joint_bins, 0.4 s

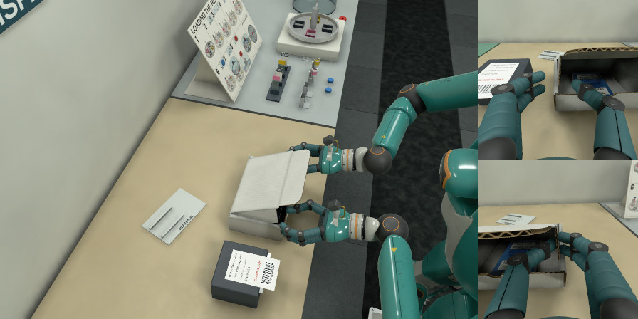R joints 44 38 -61 117 -27 -77 170, 533 -102 96, 96 2 -26, 2 -100 2, 0, tips 0 -9 145, 12 6 145, -12 7 146. L joints 38 36 -60 124 -31 -81 164, 492 98 100, 96 -1 -27, -3 -100 -5, 41, tips 0 30 146, 12 -28 147, -12 -28 147. Torso joints 472. Base. Camera 458 647 925, 19 -64 -75, -96 -28 0

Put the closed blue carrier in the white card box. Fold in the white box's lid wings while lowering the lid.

128 128 128 128 128 128 128 0 128 128 128 128 128 128 128 128 128 125 172 156 172 202 154 61 99 128 128 128 128 128 128 128 128 128 128 128 128 128
